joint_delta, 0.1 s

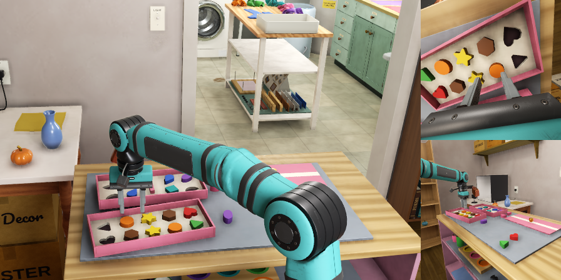R joints -41 12 86 0 82 35, 607 471 74, 0 0 -100, -10 100 0, 43. Base. Camera -560 338 852, 90 -5 -44, -4 -100 4

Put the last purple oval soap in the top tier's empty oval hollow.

R537474523500504468494 B500500500
